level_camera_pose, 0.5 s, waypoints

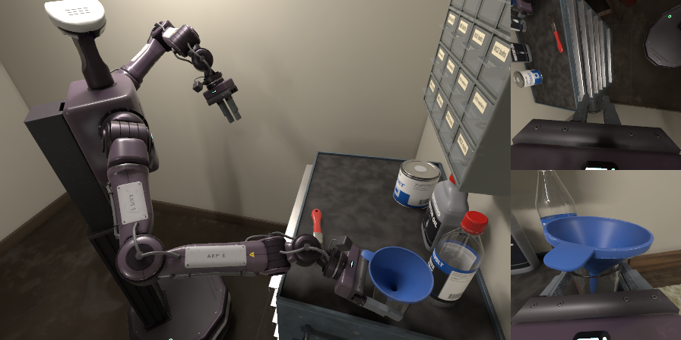R 255 581 332, 88 23 -41, -42 -1 -91, 94. L -107 391 881, 39 90 -22, -78 45 44, 24. Camera 636, -5 57 82, 100 9 0
R564645333588523459458499409094 L473598470539590478422545544024

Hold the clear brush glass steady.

R544638342586531461458500409094 L473598470539589478422545544024
